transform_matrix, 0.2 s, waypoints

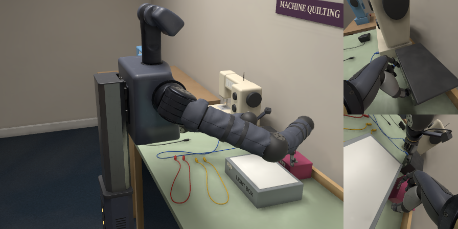R 596 -86 108, 13 0 -99, 1 100 0, 48, tips 15 4 124, 15 89 125, 6 44 74, -10 40 66, -21 39 60. L 602 161 78, 49 -2 -87, -3 -100 0, 49, tips 16 -4 124, 15 -93 124, 6 -43 74, -10 -40 66, -21 -39 60. Base. Camera -320 -1366 894, 29 89 -36, 95 -31 -1
right matrix: -0.992 0.012 0.127 0.596 0.012 1.000 -0.003 -0.086 -0.127 -0.001 -0.992 0.108; gripper: 0.048; thumb: 0.015 0.004 0.124; index: 0.015 0.089 0.125; middle: 0.006 0.044 0.074; ring: -0.010 0.040 0.066; little: -0.021 0.039 0.060
left matrix: 0.873 -0.027 0.488 0.602 -0.021 -1.000 -0.018 0.161 0.488 0.005 -0.873 0.078; gripper: 0.049; thumb: 0.016 -0.004 0.124; index: 0.015 -0.093 0.124; middle: 0.006 -0.043 0.074; ring: -0.010 -0.040 0.066; little: -0.021 -0.039 0.060
base: 0.000 0.000 0.000

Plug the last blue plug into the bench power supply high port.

right matrix: -0.992 0.012 0.124 0.598 0.012 1.000 -0.003 -0.086 -0.124 -0.002 -0.992 0.107; gripper: 0.047; little: -0.021 0.039 0.059
left matrix: 0.864 -0.012 0.503 0.610 -0.011 -1.000 -0.006 0.166 0.503 -0.001 -0.864 0.079; gripper: 0.034; thumb: 0.026 -0.016 0.124; index: 0.020 -0.089 0.124; middle: 0.007 -0.043 0.073; ring: -0.010 -0.040 0.065
